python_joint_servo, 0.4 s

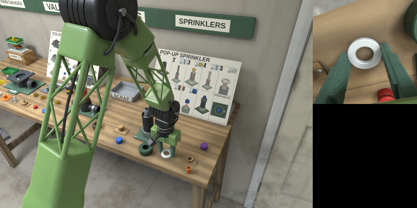R joints 6 28 131 0 21 -5, 629 -59 5, 0 0 -100, 1 100 0, 46. Torso joints 547. Base. Camera 23 -413 799, 67 43 -60, 50 -86 -6
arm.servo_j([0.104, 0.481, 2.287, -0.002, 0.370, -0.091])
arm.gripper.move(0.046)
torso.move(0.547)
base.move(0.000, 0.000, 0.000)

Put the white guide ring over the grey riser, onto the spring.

arm.servo_j([0.099, 0.428, 2.257, -0.002, 0.453, -0.087])
arm.gripper.move(0.038)
